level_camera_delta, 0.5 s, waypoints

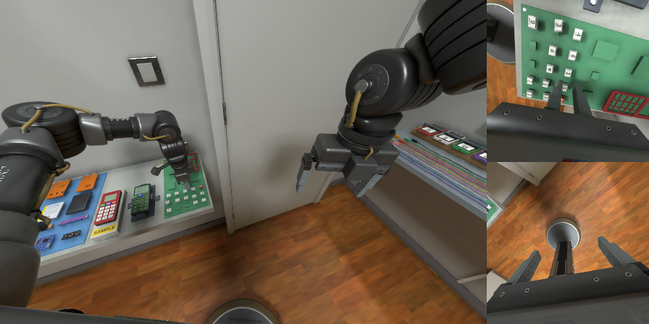R 180 274 208, 0 100 0, 100 0 -7, 110. L -239 549 437, 0 100 0, -35 0 94, 20. Camera 594, 0 69 72, 100 0 0

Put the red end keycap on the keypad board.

R500500500 L550512513
